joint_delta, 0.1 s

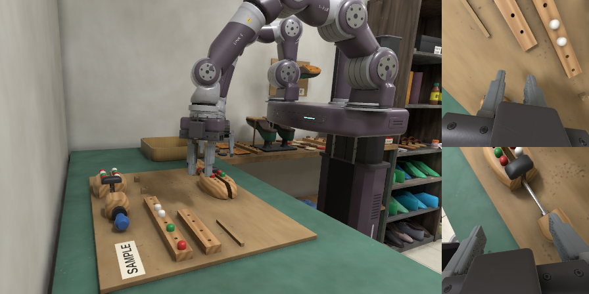R joints 19 -1 85 82 77 41 -157, 364 -140 87, 25 59 -77, 92 -39 -1, 94. L joints -9 44 19 79 -8 35 64, 534 131 112, 7 7 -99, 74 -67 0, 30. Torso joints 786. Base. Camera 778 733 298, -43 -88 -19, -90 44 3

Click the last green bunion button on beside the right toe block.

R500501500500500500501500 L564574457410527533251500 B500500500
